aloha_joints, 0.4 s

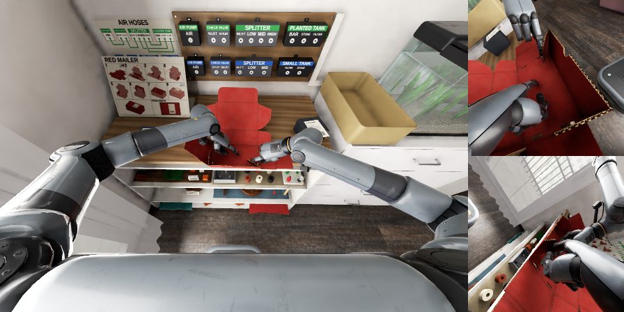R joints 24 63 -47 118 68 -42 -50, 514 -145 846, 40 -2 -92, -1 100 -2, 0, tips 35 77 95, 30 111 121, 6 40 65, -13 38 59. L joints 55 40 -68 88 75 -64 -26, 561 79 818, -5 32 -94, -15 93 33, 0, tips 34 -82 88, 34 -144 95, 6 -40 64, -13 -38 59. Torso joints 679. Base. Head 0 55. Camera 120 0 1423, 57 0 -82, 0 -100 0
[0.955, 0.701, -1.186, 1.544, 1.305, -1.118, -0.450, 0.00, 0.034, -0.082, 0.088, 0.034, -0.144, 0.095, 0.006, -0.040, 0.064, -0.013, -0.038, 0.059, 0.415, 1.096, -0.825, 2.066, 1.181, -0.741, -0.879, 0.00, 0.035, 0.077, 0.095, 0.030, 0.111, 0.121, 0.006, 0.040, 0.065, -0.013, 0.038, 0.059, 0.679, 0.000, 0.000, 0.000, -0.002, 0.961]

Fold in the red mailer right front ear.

[0.969, 0.678, -1.217, 1.516, 1.281, -1.146, -0.431, 0.00, 0.034, -0.082, 0.087, 0.032, -0.136, 0.104, 0.006, -0.040, 0.064, -0.013, -0.038, 0.059, 0.407, 1.071, -0.852, 2.081, 1.119, -0.746, -0.851, 0.00, 0.035, 0.077, 0.095, 0.029, 0.112, 0.120, 0.006, 0.041, 0.065, -0.013, 0.037, 0.060, 0.679, 0.000, 0.000, 0.000, -0.001, 0.961]
